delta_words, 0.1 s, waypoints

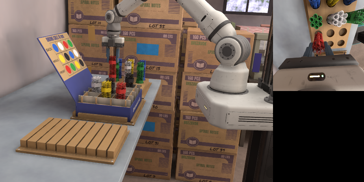R -114 292 1572, 0 100 -1, 98 0 -18, 38. Base. Camera 447, 1 28 96, 100 -4 0

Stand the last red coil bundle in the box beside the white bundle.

R up 50 near 20 tipaway 0 close 2 B501500500
